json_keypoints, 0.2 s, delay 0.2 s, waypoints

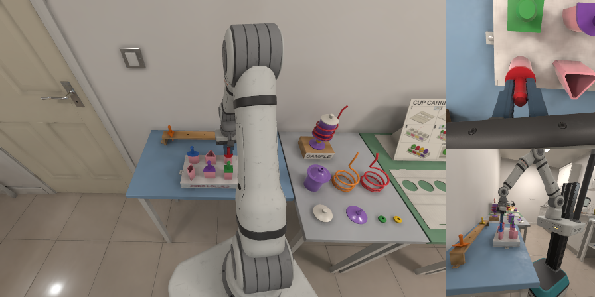R 518 -149 109, 1 -1 -100, 29 96 0, 15. Base. Head -25 48. Camera -5 117 768, 61 -28 -74, -42 -91 0
{"arm": {"points": [516.7, -148.4, 229.1, 512.5, -166.1, 109.1, 522.7, -132.3, 109.0]}, "base": [0.0, 0.0, 0.000], "head": [-0.431, 0.829]}

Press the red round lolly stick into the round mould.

{"arm": {"points": [516.9, -148.3, 232.2, 509.9, -174.0, 112.3, 525.0, -124.0, 112.1]}, "base": [-0.2, 0.0, 0.000], "head": [-0.428, 0.829]}
